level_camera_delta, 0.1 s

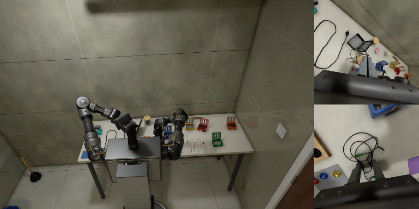R -39 1506 1274, -1 100 0, 99 0 -12, 32. L -320 1180 1292, 19 71 68, 88 -43 21, 2. Base. Camera 2318, -2 61 79, 100 4 0

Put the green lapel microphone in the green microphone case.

R500500500500500500494 L500500500500500500501 B500500500
